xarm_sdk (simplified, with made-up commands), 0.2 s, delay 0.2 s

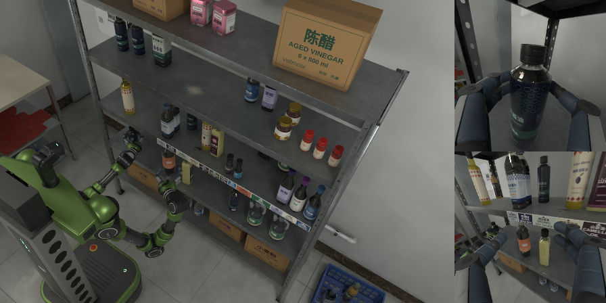R 501 -249 976, 86 51 -9, 51 -86 1, 76, tips 0 -47 145, 12 46 147, -12 46 147. L 737 256 748, 67 75 0, 75 -67 0, 54, tips 0 35 145, 12 -36 146, -12 -36 146. Base. Camera -388 -1023 2442, 60 31 -74, 53 -84 8
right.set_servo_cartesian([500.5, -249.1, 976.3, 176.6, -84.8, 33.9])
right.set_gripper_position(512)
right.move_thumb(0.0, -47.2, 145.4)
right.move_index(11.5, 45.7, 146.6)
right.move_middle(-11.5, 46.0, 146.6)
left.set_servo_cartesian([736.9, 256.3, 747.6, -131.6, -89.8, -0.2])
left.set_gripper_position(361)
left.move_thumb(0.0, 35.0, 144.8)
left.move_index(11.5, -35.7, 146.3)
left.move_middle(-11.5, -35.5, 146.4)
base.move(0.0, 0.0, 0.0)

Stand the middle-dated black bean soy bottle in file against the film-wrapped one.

right.set_servo_cartesian([500.3, -249.2, 976.4, 176.7, -84.8, 33.9])
right.set_gripper_position(514)
right.move_thumb(0.0, -47.5, 145.7)
right.move_index(11.5, 46.6, 146.4)
right.move_middle(-11.5, 46.8, 146.6)
left.set_servo_cartesian([736.8, 256.4, 757.5, -101.1, -89.9, -30.6])
left.set_gripper_position(262)
left.move_thumb(0.0, 8.1, 136.3)
left.move_index(11.5, -11.5, 140.4)
left.move_middle(-11.5, -11.3, 140.5)
base.move(0.0, -0.2, 0.0)
